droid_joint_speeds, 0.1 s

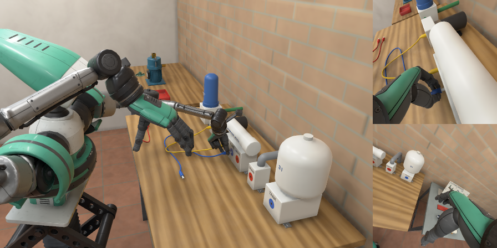R joints 17 124 34 117 -62 78 -139, 386 -244 436, 0 0 -100, 100 0 0, 96, tips 15 -12 123, 21 106 124, 4 106 125, -13 107 122, -28 104 102. L joints 83 42 -80 72 56 -95 147, 625 335 56, 36 -15 -92, 34 -90 28, 9, tips 14 -33 124, 23 -57 126, 6 -59 125, -10 -43 56, -22 -41 51. Torso joints 241. Base. Camera 438 -841 793, 1 89 -45, 100 -1 -1

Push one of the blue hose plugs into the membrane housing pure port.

[0.00, 0.00, 0.00, 0.00, 0.00, 0.00, 0.00, 0.00, 0.000, 0.000, 0.000, 0.000, 0.000, 0.000, 0.000, 0.000, 0.000, 0.000, 0.000, 0.000, 0.000, 0.000, 0.000, 0.00, 0.00, 0.00, 0.00, 0.00, 0.00, 0.00, 1.00, 0.000, 0.000, 0.000, 0.000, 0.000, 0.000, 0.000, 0.000, 0.000, 0.000, 0.000, 0.000, 0.000, 0.000, 0.000, 0.000, 0.000, 0.000, 0.00]
